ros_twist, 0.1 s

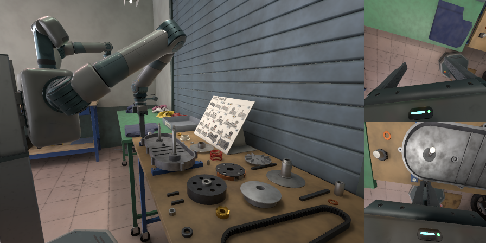R 440 -84 900, 0 0 -100, -39 -92 0, 11. L 538 522 1185, 0 0 -100, 0 -100 0, 128. Base. Camera -85 -962 1188, 67 71 -21, 73 -69 -1

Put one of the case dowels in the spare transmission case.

right_twist: {linear: {x: -0.003, y: -0.002, z: -0.024}, angular: {x: 0.00, y: 0.00, z: 0.00}}
right_gripper: {position: 0.000}
left_twist: {linear: {x: 0.000, y: 0.000, z: 0.000}, angular: {x: 0.00, y: 0.00, z: 0.00}}
left_gripper: {position: 0.128}
cmd_vel: {linear: {x: 0.000, y: 0.000}, angular: {z: 0.00}}
